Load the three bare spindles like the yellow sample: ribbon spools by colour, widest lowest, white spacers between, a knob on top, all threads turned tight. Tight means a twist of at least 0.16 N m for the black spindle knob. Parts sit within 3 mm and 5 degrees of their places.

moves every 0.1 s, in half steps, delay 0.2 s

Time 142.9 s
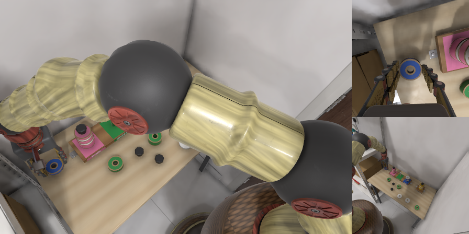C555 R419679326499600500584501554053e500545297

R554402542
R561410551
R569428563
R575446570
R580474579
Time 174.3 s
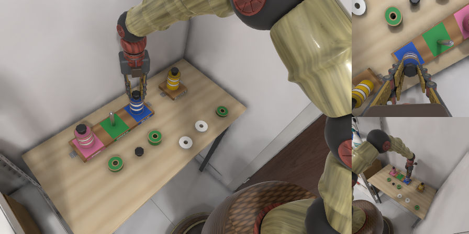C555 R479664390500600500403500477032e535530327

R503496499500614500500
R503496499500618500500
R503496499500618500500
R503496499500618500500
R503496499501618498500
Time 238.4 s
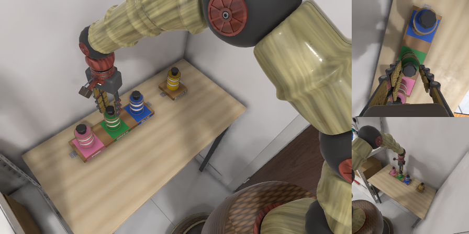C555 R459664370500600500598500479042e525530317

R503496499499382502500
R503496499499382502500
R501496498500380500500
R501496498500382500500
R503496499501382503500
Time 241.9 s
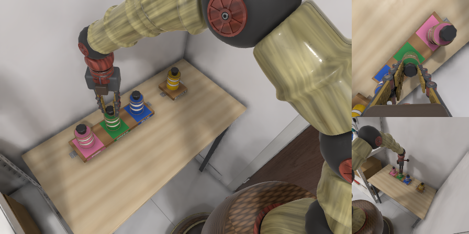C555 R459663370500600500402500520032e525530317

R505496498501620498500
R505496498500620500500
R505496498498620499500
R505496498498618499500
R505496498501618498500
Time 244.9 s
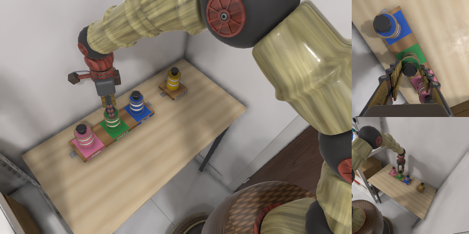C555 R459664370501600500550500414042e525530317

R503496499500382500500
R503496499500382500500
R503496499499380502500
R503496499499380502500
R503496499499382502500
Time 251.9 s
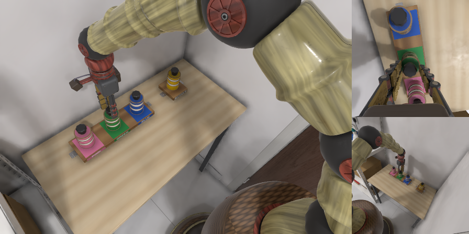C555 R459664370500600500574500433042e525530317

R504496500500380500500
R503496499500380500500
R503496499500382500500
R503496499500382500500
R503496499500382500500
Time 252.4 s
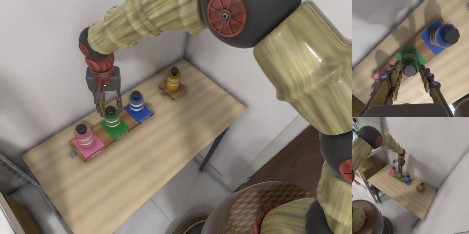C555 R459664370500600500595500531042e525530317

R503496499499380502500
R503496499499380502500
R503496499500382500500
R503496499500382500500
R501496498500382500500
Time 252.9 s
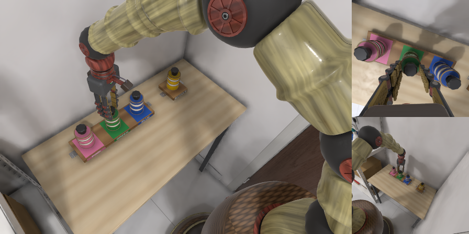C555 R459664370500600500521500598042e525530317

R503496499500382500500
R503496499500382500500
R503498499499380502500
R503498499499380502500
R503496499499382502500
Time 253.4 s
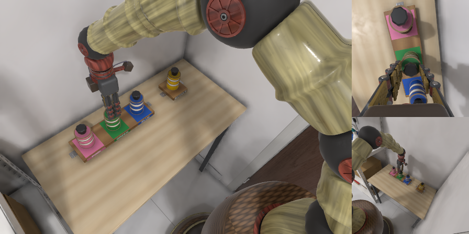C555 R459664370500600500426500567042e525530317

R503496499500382500500
R503496499500382500500
R503496497499388502500
R503496499499428502500
R503496499
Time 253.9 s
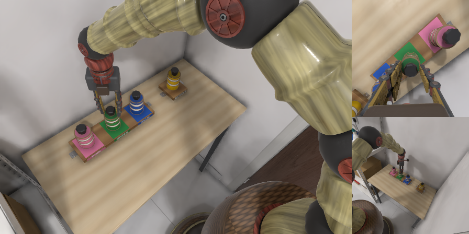C555 R459664370500600500404500471042e525530317

R503496499500496500500
R503496499500500500481
R503496499
hold
hold
hold
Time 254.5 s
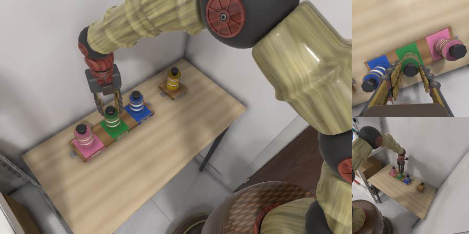C555 R459664370500600500409500459041e525530317

hold
hold
hold
R503496499502506501500
R503496499502546501500
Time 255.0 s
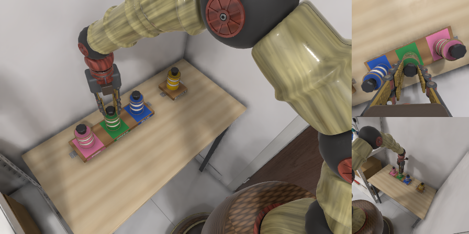C555 R459664370500600500409500459032e525530317

R503496499500590500500
R503496499500614500500
R504496500500618500500
R504496500500618500500
R505496498501618498500
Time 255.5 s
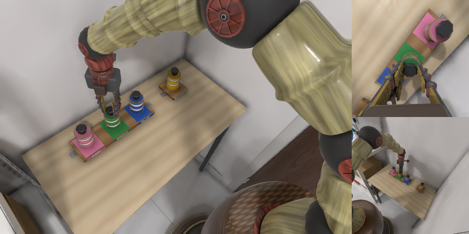C555 R459664370500600500405500530032e525530317

R505496498501618498500
R505496498501620498500
R505496498501620498500
R505496498501618498500
R505496498500618500500
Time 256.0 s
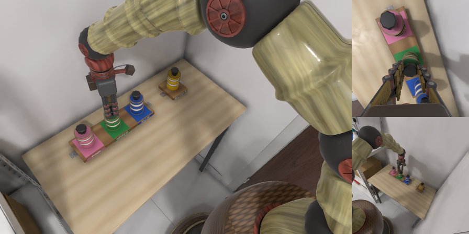C555 R459664370500600500478500598032e525530317

R505496498500618500500
R505496498499620497500
R505496498499620497500
R505496498500620500500
R504496495500618500500
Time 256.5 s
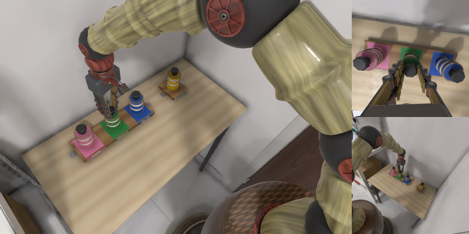C555 R459664370500600500573500568032e525530317

R504496495500618500500
R504496495499618497500
R503496497498620499500
R503496497500620500500
R503496497501618498500
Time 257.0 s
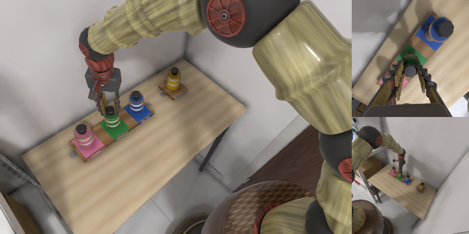C555 R459664370499600500596501471032e525530317

R503496497499618497500
R503496497498618499500
R503496497498612499510
R503496497498574499500
hold
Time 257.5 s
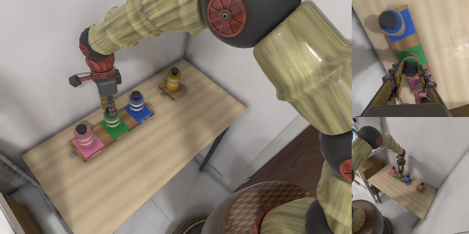C555 R459664370499600500524501403032e525530317

hold
hold
hold
hold
hold
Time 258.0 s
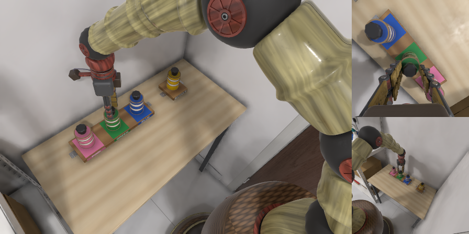C555 R459664370500600500511500401042e525530317

R503496499500454500500
R503496499500408500500
R501496498500384500500
R503496499500382500500
R503496499499380502500
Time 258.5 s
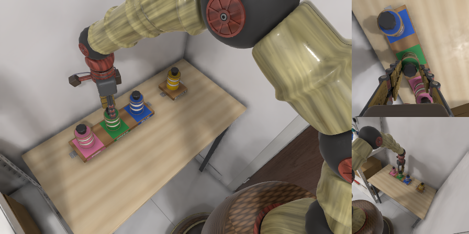C555 R459664370500600500558500419042e525530317

R503496499499380502500
R503496499499382502500
R503496499500382500500
R503496499500382500500
R503496499499380502500
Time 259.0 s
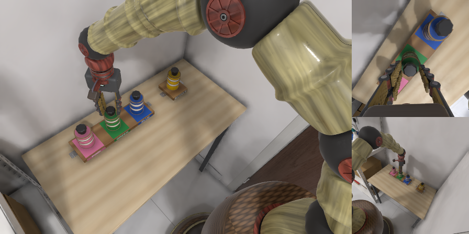C555 R459664370500600500599500510042e525530317

R503496499499380502500
R504496500499382502500
R503496499500382500500
R503496499500382500500
R501496498500382500500
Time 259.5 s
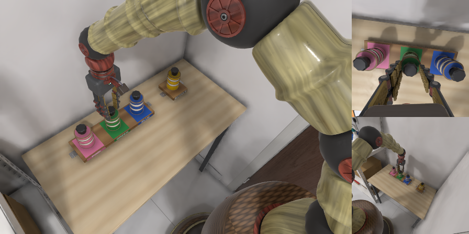C555 R459664370500600500541500591042e525530317

R503496499499382502500
R503496499499380502500
R503496499499380502500
R503496497499382502500
R503496497499382502500
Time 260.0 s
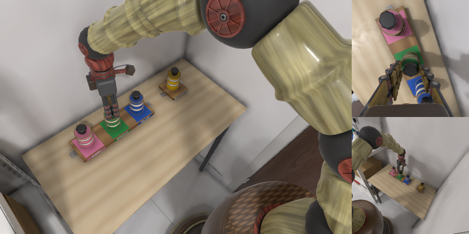C555 R459664370500600500441500581042e525530317

R503496499502382501500
R503496499502382501500
R503496499499382502500
R503496499499388502500
R503496499500428500500
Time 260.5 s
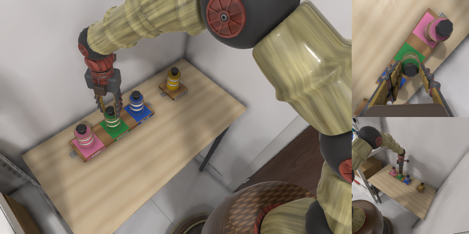C555 R459664370500600500400500490042e525530317

R503496497500470500500
hold
R503496499500500500481
hold
hold
hold
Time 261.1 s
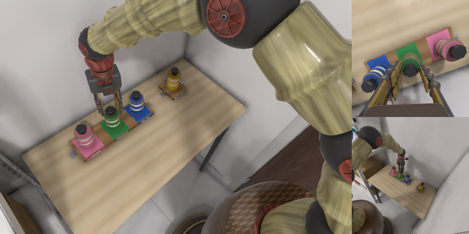C555 R459664370500600500409500459042e525530317

hold
hold
hold
hold
hold
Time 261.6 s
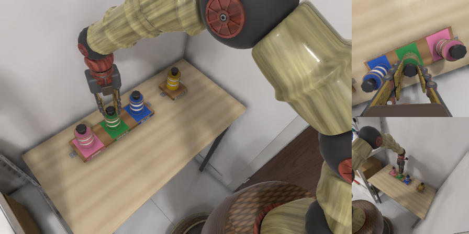C555 R459664370500600500409500459032e525530317

hold
R503496499500508500500
R503496499500544500500
R503498499502584501500
R504498500502608501500
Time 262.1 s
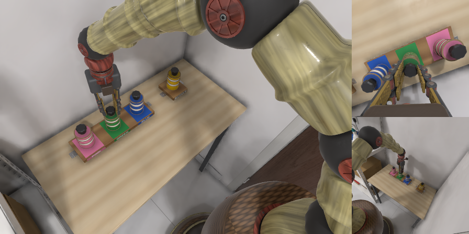C555 R459664370501600500407500463032e525530317

R504496500500612500500
R504496500500614500500
R504496500500614500500
R504496500500614500500
R505496498501612498500
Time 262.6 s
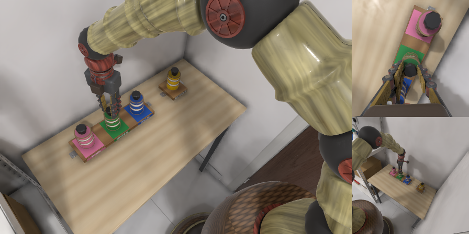C555 R459664370500600500416500554032e525530317

R505496498501612498500
R505498498501612498500
R505496498500614500500
R505496498500614500500
R506496496499614497500
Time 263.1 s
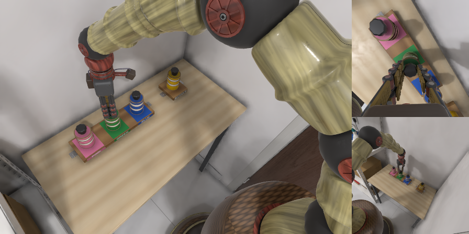C555 R459664370500600500499500600032e525530317

R506496496499612497500
R506496496501612498500
R506496496500612500500
R506496496498614499500
R504496495499614497500
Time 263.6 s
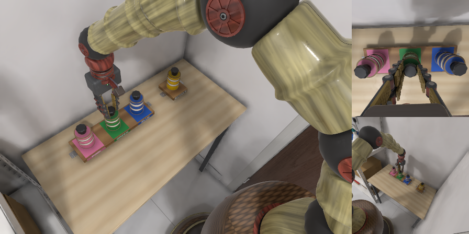C555 R459664370500600500583500556032e525530317

R504496495499614497500
R504496495500612500500
R504496495499612497500
R502496494499612497500
R502496494498614499500
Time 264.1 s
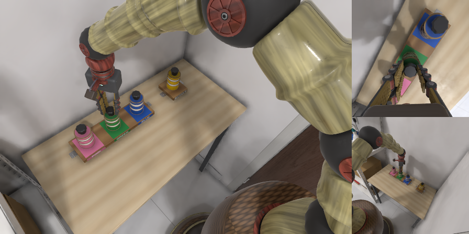C555 R459664370499600501592501460032e525530317

R502496496498614499500
R502496496498614499500
R502496496498612499500
R502496496498614499500
R501496498498608499510
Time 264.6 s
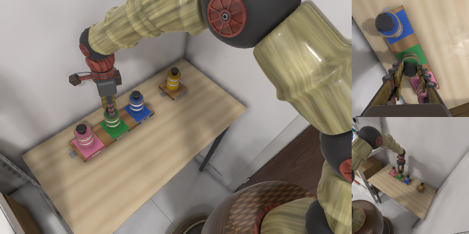C555 R459664370500600500517501401032e525530317

R503496497500572500500
R505496498500532500500
hold
hold
hold
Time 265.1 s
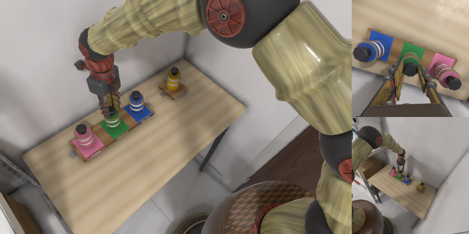C555 R459664370500600500458500409033e525530317

hold
hold
R506488496
R512478492500498500500
R521462487500490500500
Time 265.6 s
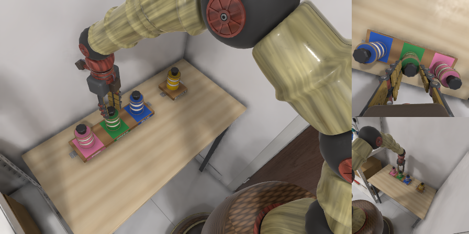C555 R459664370500600500457500410042e525530317

R527452481500480500540
R533440473500472500540
R537434463500466500540
R539432458500464500540
R541434454498464499540
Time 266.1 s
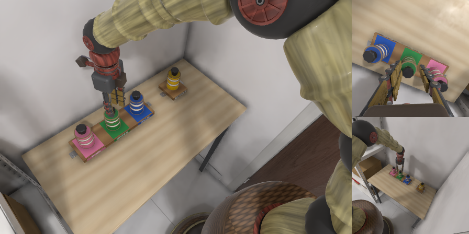C555 R466652365500600501475500403045e533520310

R543436453498462499538
R543440455498462499500
R540450456498464499500
R536462461499466497500
R530476469501468498500
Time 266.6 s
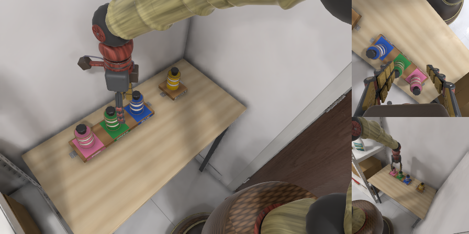C555 R476637353499600500507500400087e545508299

R522486479500474500500
R512494488498484499500
hold
R503498499
hold
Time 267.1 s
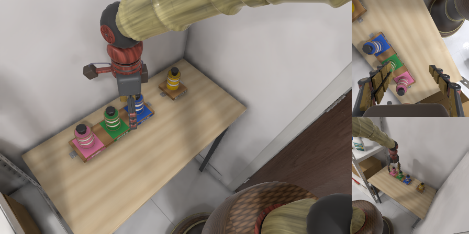C555 R480634349500600500526500403090e549505295

hold
hold
R503496497
R503496497
hold
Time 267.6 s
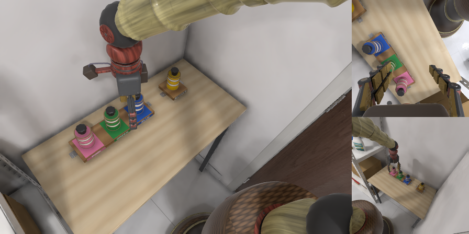C555 R480634348500600500526500403090e549505295

Re493496506
hold
hold
hold
hold
hold
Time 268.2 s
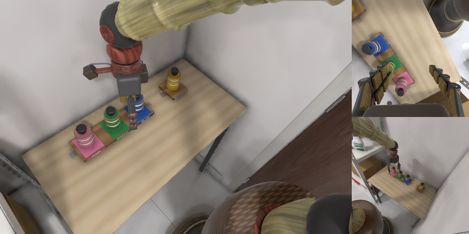C555 R480634348500600500526500403090e549505295

hold
hold
hold
hold
hold
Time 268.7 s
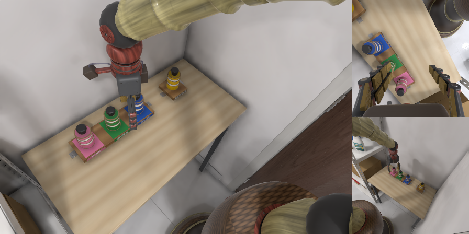C555 R480634348500600500525500403090e549505295

done
